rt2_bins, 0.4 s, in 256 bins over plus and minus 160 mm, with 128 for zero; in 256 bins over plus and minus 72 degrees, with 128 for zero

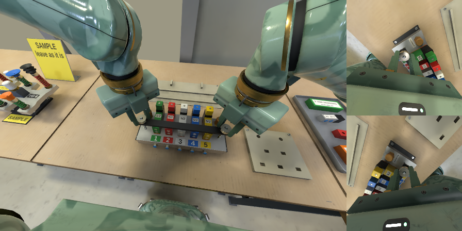R 387 -111 99, 0 0 -100, -70 -71 0, 25. L 389 121 99, 0 0 -100, 69 -72 0, 26. Base. Camera 221 9 365, 57 7 -82, 13 -99 0

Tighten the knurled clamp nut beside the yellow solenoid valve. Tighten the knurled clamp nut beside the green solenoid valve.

0 128 128 128 128 128 96 255 128 128 128 128 128 96 255 128 128 128
